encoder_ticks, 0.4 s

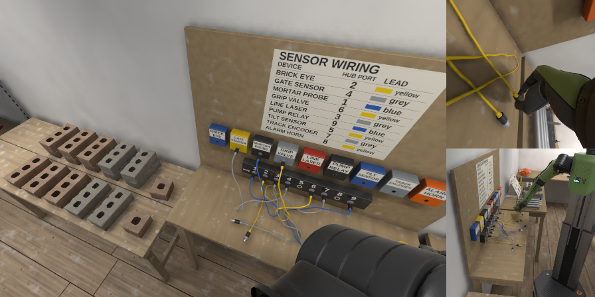R joints -45 45 54 -45 93, -108 -669 862, -58 -12 -81, 13 -99 6, 3, tips 15 35 123, 17 61 125, 7 45 62, -10 43 56. Torso joints 918. Base. Head -34 46. Camera 116 -46 1674, 58 -39 -72, -56 -83 0
1541,2557,2664,1534,3104,3,15,35,123,17,61,125,7,45,62,-10,43,56,918,0,0,2048,1658,2570

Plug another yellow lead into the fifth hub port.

1463,2601,2856,1486,3030,0,16,51,117,19,45,119,7,45,63,-10,43,56,918,0,0,2048,1658,2570
